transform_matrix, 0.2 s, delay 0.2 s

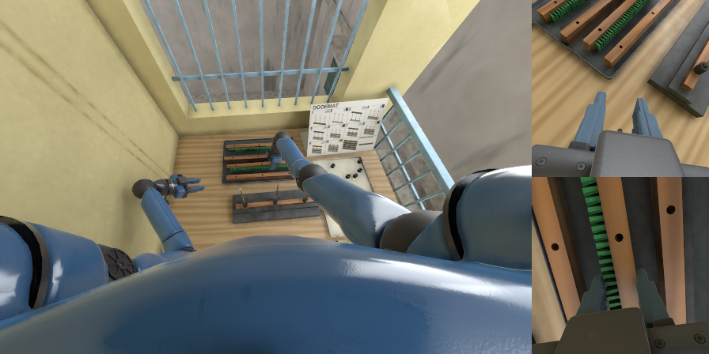R 602 -89 39, 0 20 -98, 100 0 0, 37. L 457 271 159, 33 -63 -71, -88 -47 0, 35. Base. Camera 93 -6 918, 44 -4 -90, -10 -100 0
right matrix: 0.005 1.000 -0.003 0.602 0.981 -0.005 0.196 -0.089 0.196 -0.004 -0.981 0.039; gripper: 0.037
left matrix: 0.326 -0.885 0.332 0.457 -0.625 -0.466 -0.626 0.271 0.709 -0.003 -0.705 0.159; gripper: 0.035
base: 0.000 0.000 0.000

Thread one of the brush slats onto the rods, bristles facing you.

right matrix: 0.006 1.000 -0.001 0.599 0.980 -0.005 0.198 -0.060 0.198 -0.002 -0.980 0.110; gripper: 0.000
left matrix: 0.326 -0.885 0.333 0.456 -0.625 -0.466 -0.626 0.271 0.709 -0.004 -0.705 0.160
